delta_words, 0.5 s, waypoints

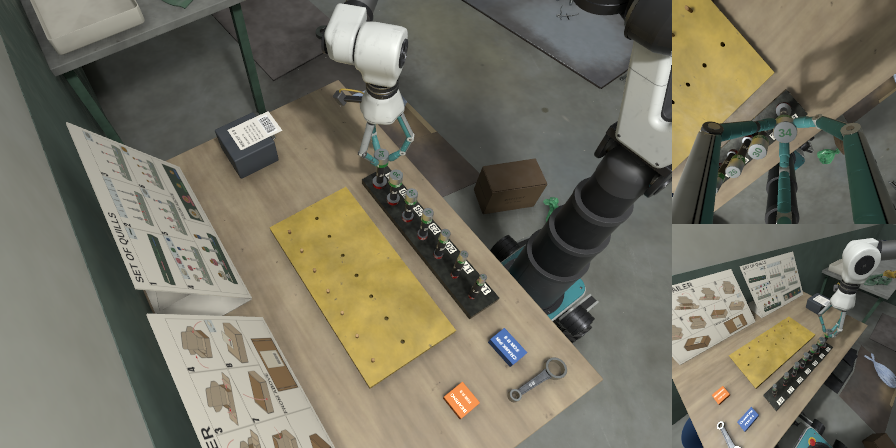R 68 818 638, 4 100 1, 65 -3 76, 27, tips 0 -19 198, 18 11 199, -18 11 199. Base. Camera 946, -3 87 50, 100 4 0

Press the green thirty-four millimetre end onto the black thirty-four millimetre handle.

R down 15 tipaway 0 close 15t500518494i470485487m529485488 B500500500
